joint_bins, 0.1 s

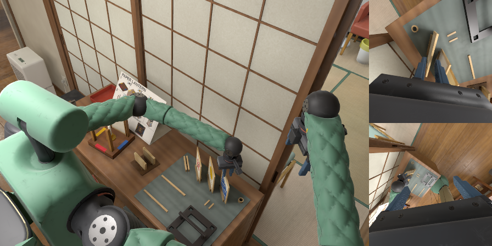R joints 112 74 -84 112 -73 113 -97, 618 -482 680, 0 0 -100, -67 -75 0, 110. L joints 70 8 -87 86 68 -87 -52, 729 -212 196, 2 -2 -100, -77 64 -3, 22. Torso joints 849. Camera -52 -600 1392, 53 46 -71, 69 -73 4

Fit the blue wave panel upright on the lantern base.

128 128 128 128 128 128 128 255 128 128 128 129 128 128 128 51 128
